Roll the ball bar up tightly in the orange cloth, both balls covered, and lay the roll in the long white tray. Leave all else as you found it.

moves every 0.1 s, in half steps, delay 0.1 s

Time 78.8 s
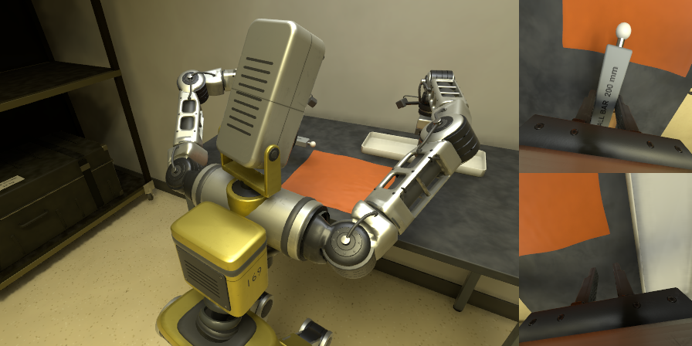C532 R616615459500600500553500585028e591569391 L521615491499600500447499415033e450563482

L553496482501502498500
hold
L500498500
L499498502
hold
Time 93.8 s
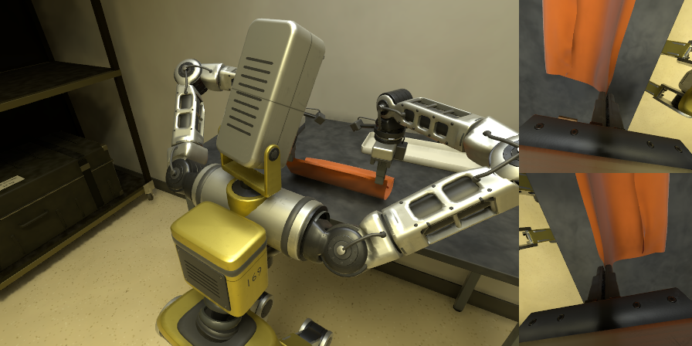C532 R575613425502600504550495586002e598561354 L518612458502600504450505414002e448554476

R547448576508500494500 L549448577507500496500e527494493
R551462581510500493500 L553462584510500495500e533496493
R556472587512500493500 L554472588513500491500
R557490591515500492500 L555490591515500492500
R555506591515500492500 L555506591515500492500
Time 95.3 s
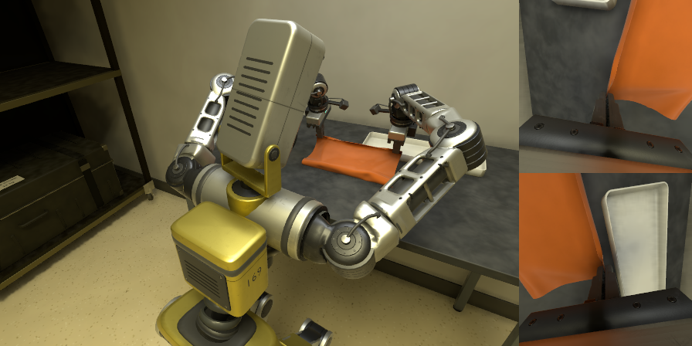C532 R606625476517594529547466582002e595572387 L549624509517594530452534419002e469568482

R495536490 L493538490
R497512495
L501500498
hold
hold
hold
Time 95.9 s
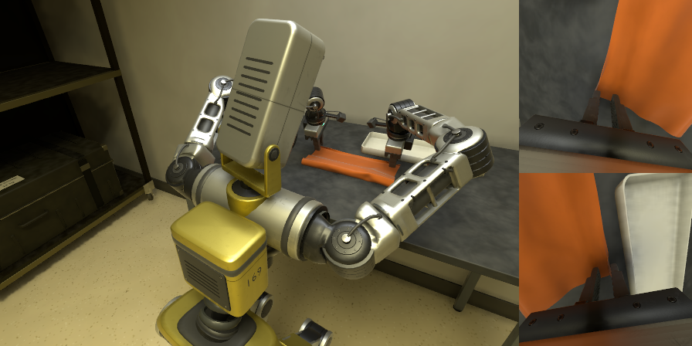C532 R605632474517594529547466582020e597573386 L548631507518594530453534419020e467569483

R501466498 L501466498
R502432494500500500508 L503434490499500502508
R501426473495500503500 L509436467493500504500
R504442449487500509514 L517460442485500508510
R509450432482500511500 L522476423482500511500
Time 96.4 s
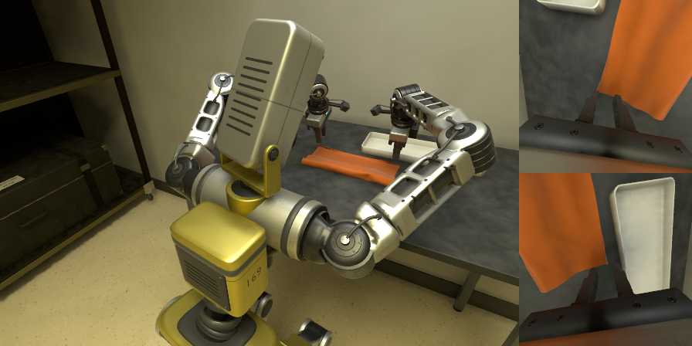C532 R606618469514596525548471583040e596569382 L550619501515596524452528417038e470565480

R508454423480500513511e501478467 L524482411480500513510
R507456419478500512500 L526486410480500513500
R507458417478500512511 L526488410480500513510
R509456417478500512500 L527488408480500513500
R508458423478500512500 L525488414480500511500e545498465
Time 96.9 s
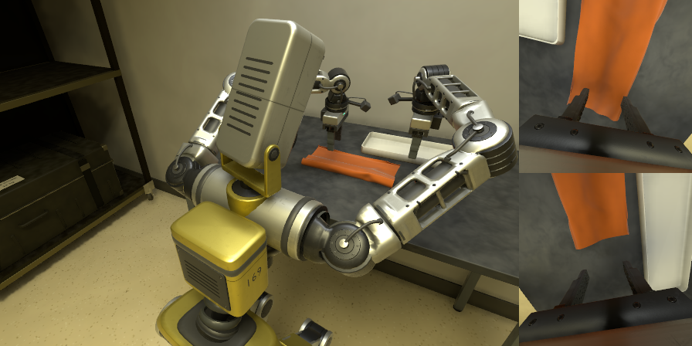C532 R608606447503600506550493586062e597564373 L557615476503600506450506414058e484564472

R504474451 L516494446488500507500
R501492484495500503500 L503498482
hold
L499500502
L502506501
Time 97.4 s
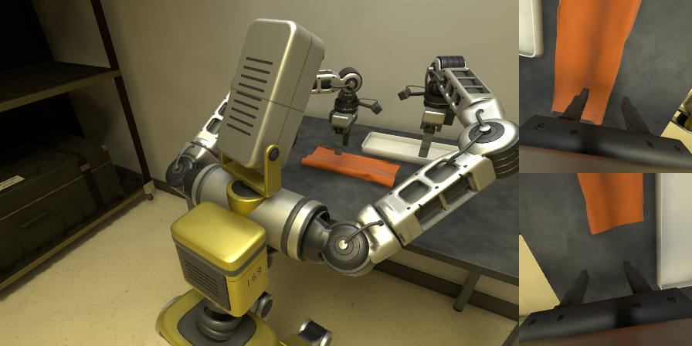C532 R608602441500600500550500587062e597563371 L559614469500600500450500414058e487564469

L503544505
L502580507500502500500
L501586504
L499568502
R501500498 L500544500
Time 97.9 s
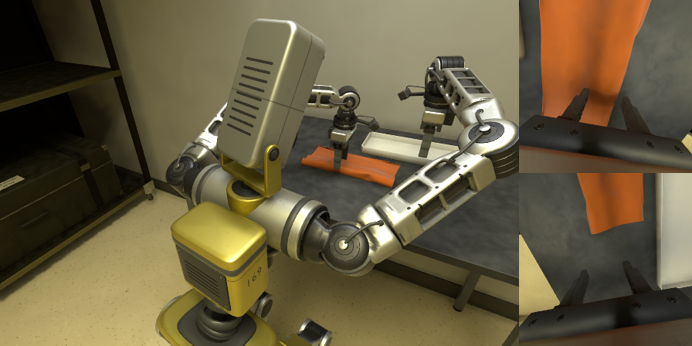C532 R608602441500600500550500587062e597563371 L559631470500600500449500414058e488570474

L500526500
L500514500
hold
hold
L500500500500502500460
L500500500500502500460
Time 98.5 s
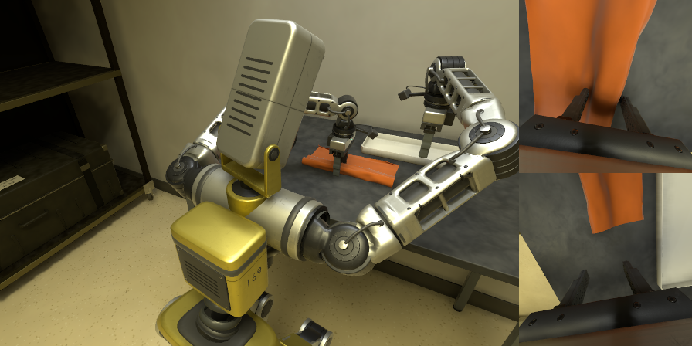C532 R609602441500600500550500587062e597563371 L559634470500600500449500414058e488572474

L500500500498500499460
L500502500498500499490
L500502500500500500490
L500502500499500502490
hold
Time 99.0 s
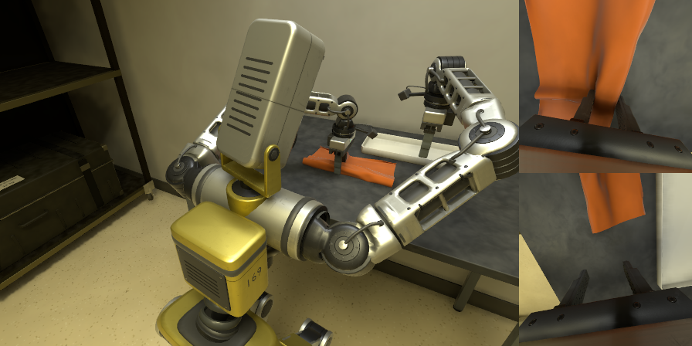C532 R609602441500600500550500587062e597563371 L559634470500600500448500414037e488572474

L500502500500500500500
hold
hold
hold
R494498505500502500500 L499476502510498495500
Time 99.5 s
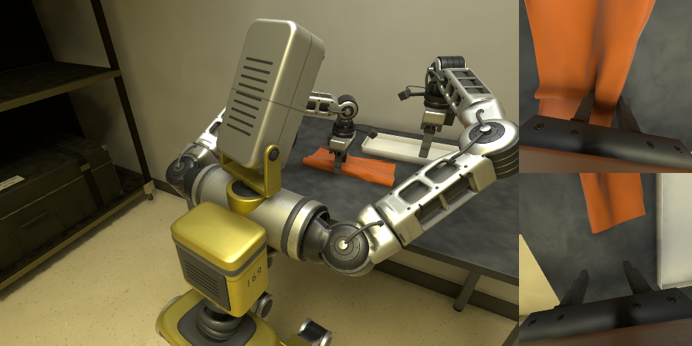C532 R609602441500600500550500587062e597563371 L559634470500600500448500414037e488572474

R488498507500504500500 L499450504520498489500
R484496506500504500500 L496446507525500484500
R486496506500504500500 L492456512526504481500
R485498508500504500500 L491466518526506481500e459456492
R483498508500504500500 L490470520528506481500
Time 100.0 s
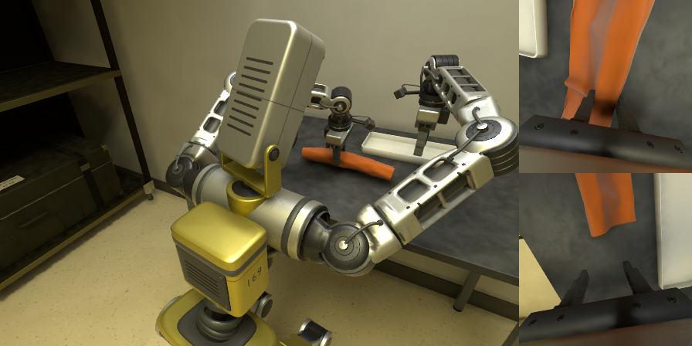C532 R605602442500600500553500585062e596563372 L558624472513597519449523417037e482563473

R486496506500504500500 L490472520528508481500
R486496506500504500500 L490472520528508481500
R485498508500506500500 L491474518528508481500
R485498508 L492478512529506479500
R485498508500504500500 L495484509529504479500
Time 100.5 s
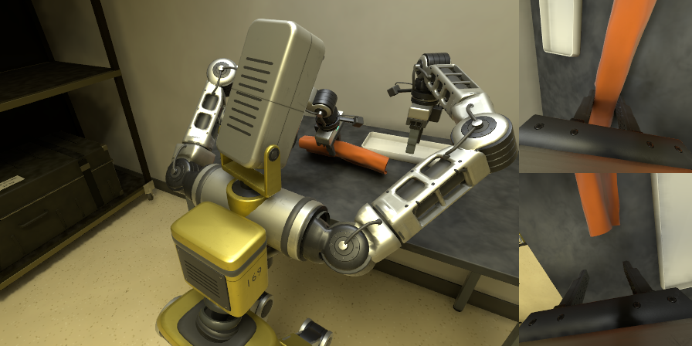C532 R601601444500600500557500582062e595561374 L556616478533583545451556433037e469553470

R485498508500504500500 L500488508529502479500
R485498508500504500500 L500492506529500479500
R482498511500504500500 L501492504529500479500
R464498525e483488522 L501492502527500479500e510482474
R445498540e473486536 L499492502527500479500
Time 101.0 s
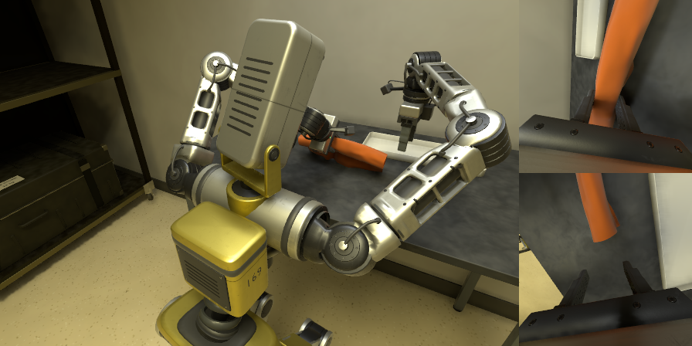C532 R595600448500600500559500580062e592560378 L556614479548559565464580452037e469547464

R436498550e468490545 L499492502529500479500
R435500552e467494549 L499492502529500479500
R437500553 L502492501528498477500
R435500552 L500492500528500477500
R436500550 L500492500529500479500
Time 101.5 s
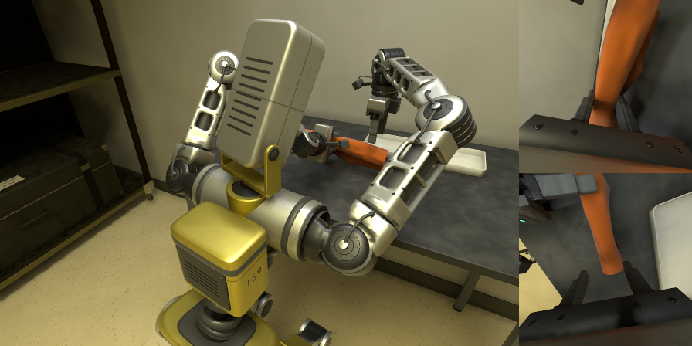C532 R579600460500600500559500580062e585558388 L556612480556533576481595474037e474547460

R436500550 L498492499529500479500
R435500552 L499492498529500477500
R440500549 L499492498527500479500e547518480
R463500529 L499496498516500488500
R487500509
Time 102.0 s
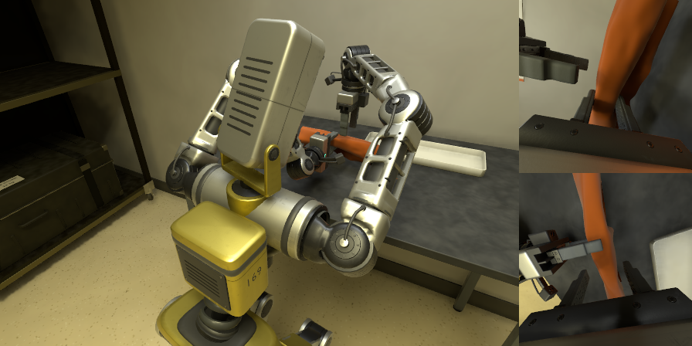C532 R562600474500600499559500580062e572560403 L555610479560501580499600499037e485551456

hold
hold
L502498501501500498500
hold
hold
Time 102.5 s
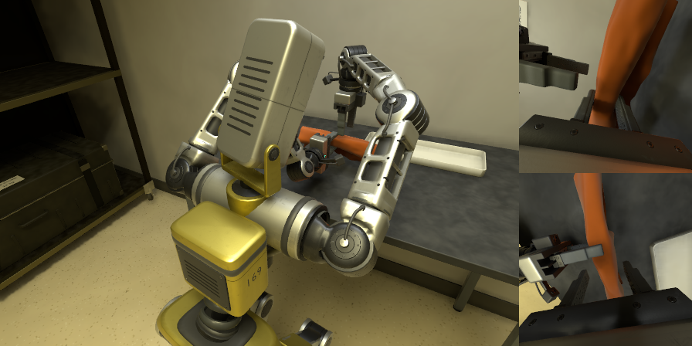C532 R562600474500600500559500580062e571560404 L556610479560500580500600500037e487551456

hold
hold
hold
R502532501
R502562501
R502564501 L500500500
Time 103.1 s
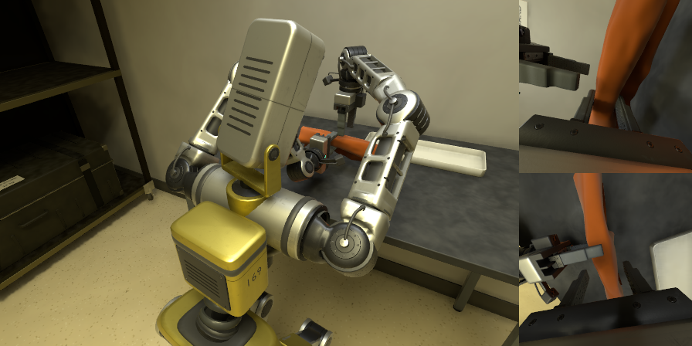C532 R562602474500600500559500580062e572561404 L555610479560500580500600500037e487551456

R500544500e511506497
R500522500
hold
hold
R500500500500500500460
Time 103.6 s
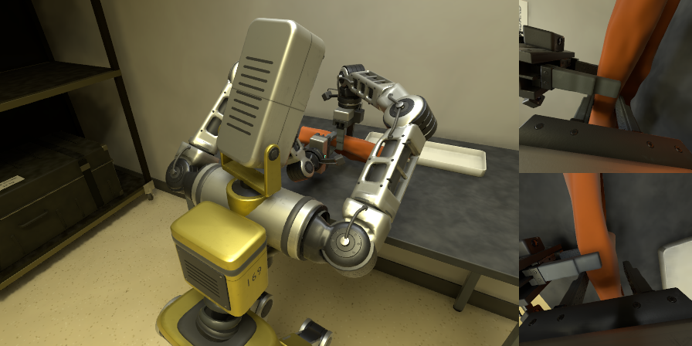C532 R562613474500600500559500580062e575563403 L555610479560500580500600500037e487551456

R500500500500500500460
R500500500500500500460
R499500498500500500490
R498500499500500500490
R498500499500500500490
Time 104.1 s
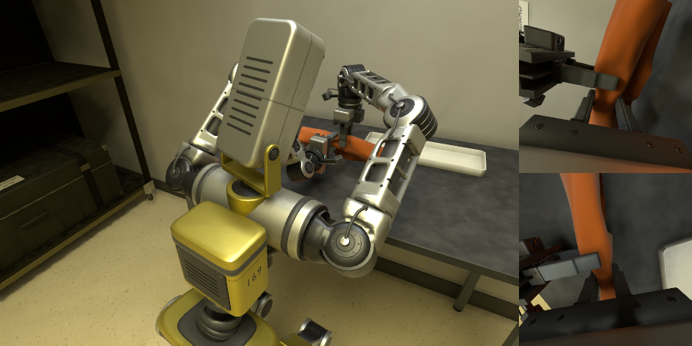C532 R562613474500600500560500580024e575563403 L555610479560500580500600500037e487551456

hold
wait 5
L500500500500500500525
hold
hold
L500500500
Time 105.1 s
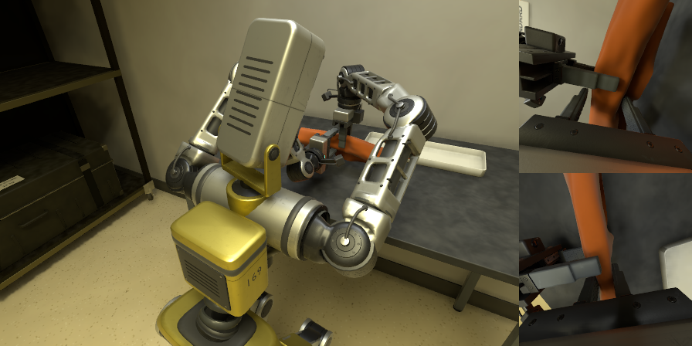C532 R562613474500600500560500580024e575563403 L555610479560499580500600500062e487551456

R516498511503500497500 L496500499
R540500528510500493500 L487500496
R561502532515500490500 L481500493
R577504520520498487500 L481500493
R590506505525496484500 L481500493
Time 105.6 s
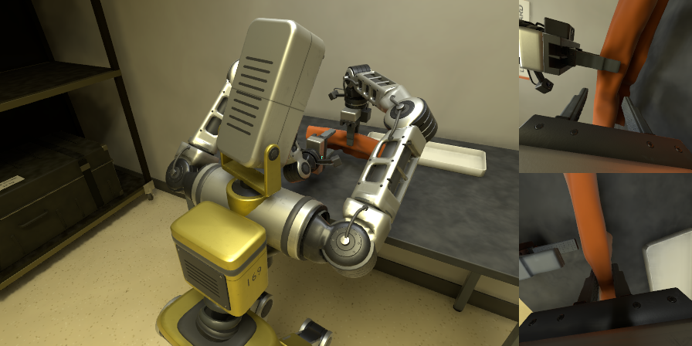C532 R574614479507599510559487580023e578564402 L552610478560500580500600500062e486550456

R596506499526496482500 L479500492
R597506495526496482500 L483500493
R597506495526496482500e541500443 L492500498
R598506493526496482500
R597506495526496482500
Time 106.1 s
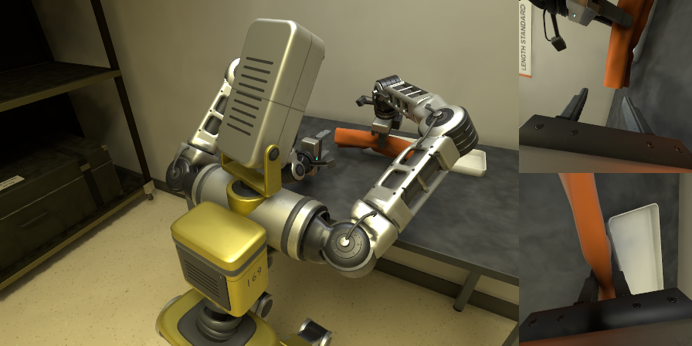C532 R598616479521592532552462576023e588564390 L549610477560500580500600500062e485550456

R597506495526496482500
R596506492526494482500
R596504492526496482500
R598504493526496482500
R574502496520496487500
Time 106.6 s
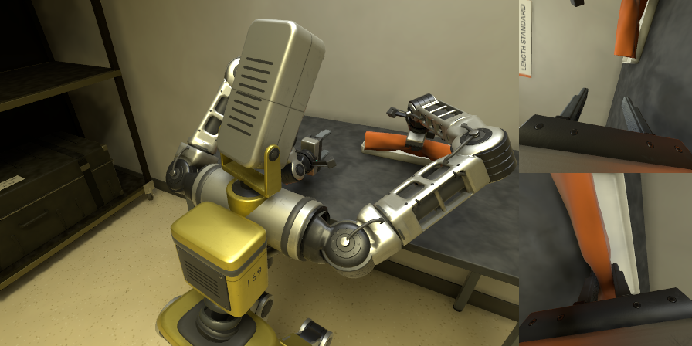C532 R627618477534575556539434564023e600571375 L549610477560500580500600500062e485550456

R534500497
hold
hold
hold
hold
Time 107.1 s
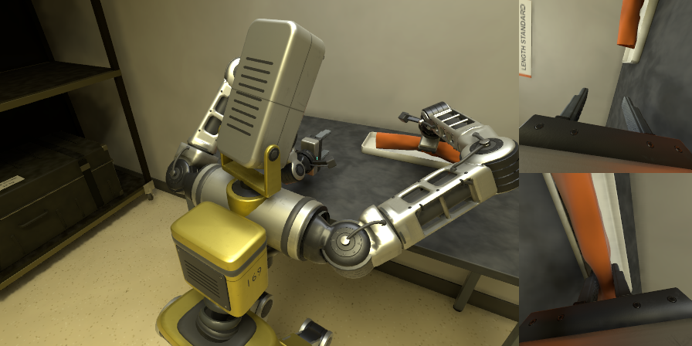C532 R632618477535572560537431562023e602573373 L549610477560500580500600500062e485550456

hold
hold
hold
hold
hold
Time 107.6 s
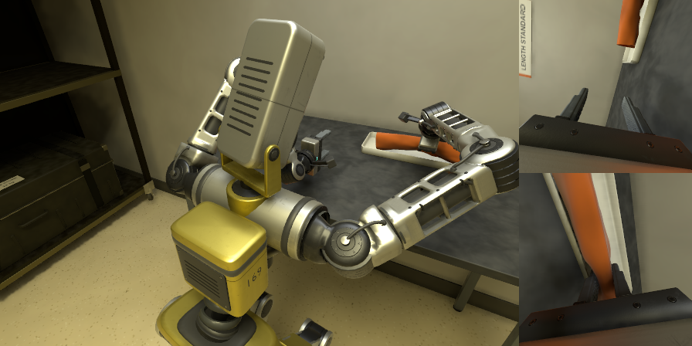C532 R631618477535572560537431562023e602572373 L549610477560500580500600500062e485550456

hold
hold
hold
hold
hold
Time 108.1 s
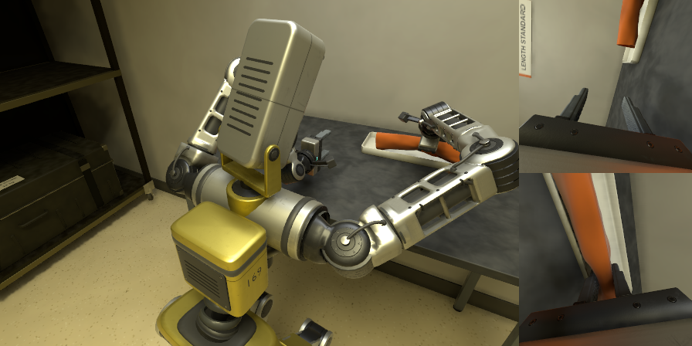C532 R631618477535572560537431562023e602572373 L549610477560500580500600500062e485550456

hold
R511512518503500497500e496502515
R521526535507500496500
R525532543507500496500
R524528540508500494500
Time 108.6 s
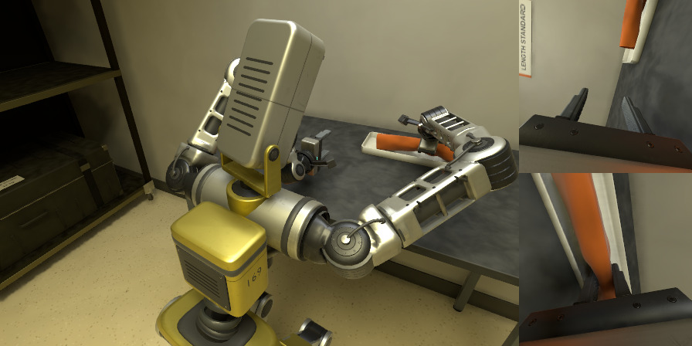C532 R635622483537569562535428560023e601575379 L549610477560500580500600500062e485550456

R520524533
R516522525502500499500
R514520523
R513520520
R507512512
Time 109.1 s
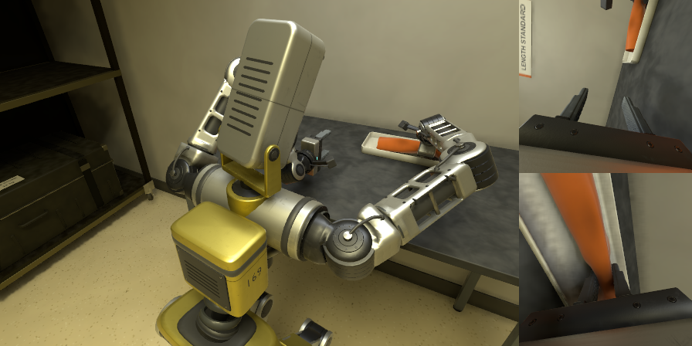C532 R640629491538567564534426558023e600582386 L549610477560500580500600500062e484550456

hold
hold
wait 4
R501498498
hold
hold
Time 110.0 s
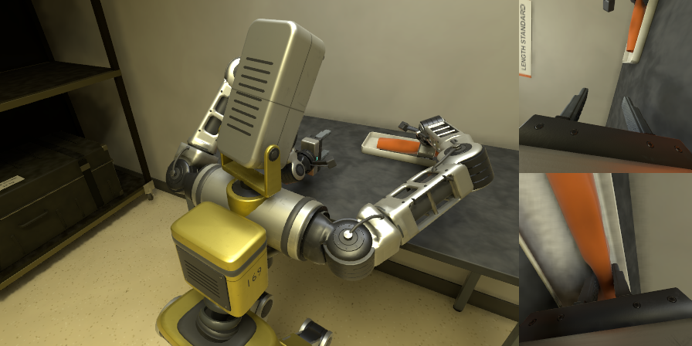C532 R640629491538567564534426558023e600582387 L549610477560500580500600500062e485550456

hold
R501494502500500500510
R503492505500500500515
R501492504
R498492499500500500506
R495488490
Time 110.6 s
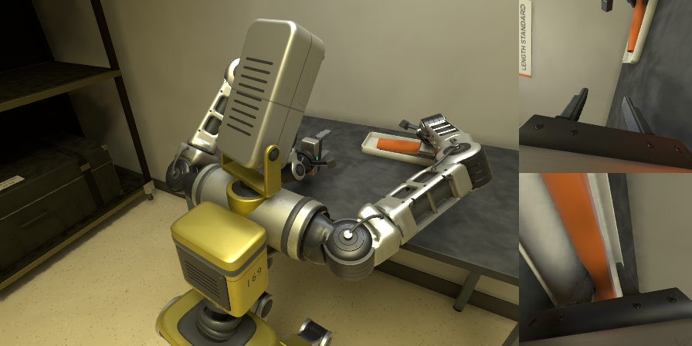C532 R640628492538567564534426558038e600582388 L549610477560500580500600500062e485550456

R491488481
R486484475
R482476474
R478464467
R476458460495500503500e508480459
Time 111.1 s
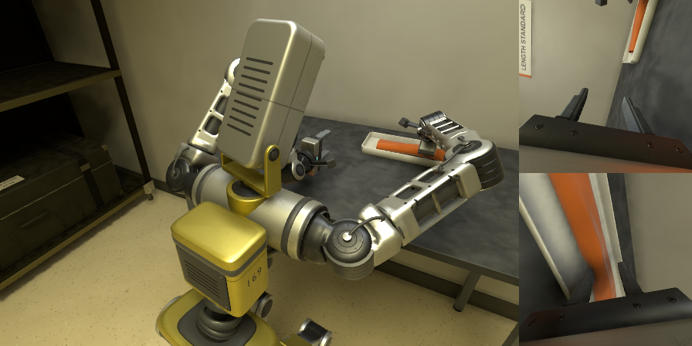C532 R637622486538567564534426558044e601576379 L549610477560500580500600500062e485550456

R479452463485500510500
R482454468475500516500
R481452472470500518500
R481456472472500519500
R487472482482500511500
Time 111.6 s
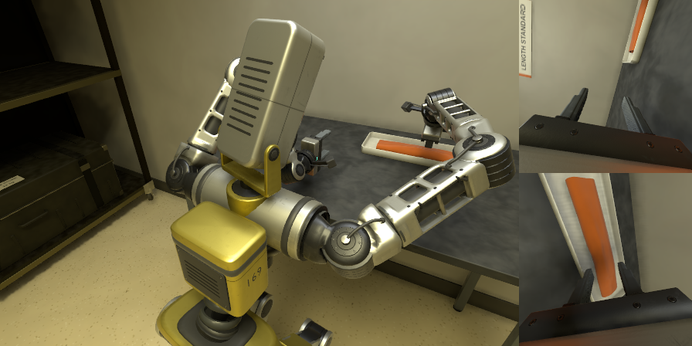C532 R631610476530581550542442570044e599571379 L549610477560500580500600500062e485550456

R495490494
hold
hold
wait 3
R499502502
hold
